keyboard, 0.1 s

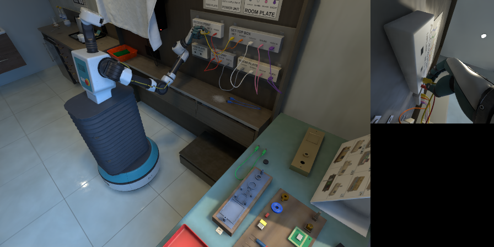R 100 472 1355, 96 0 -29, 0 -100 0, 6, tips 16 35 124, 25 56 125, 9 56 125, -10 41 57, -22 41 52. Base. Camera 1643, -5 68 73, 100 7 0

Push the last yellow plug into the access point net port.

> d3 f2 w2 x6 ring -1 0 0 little 0 1 -1
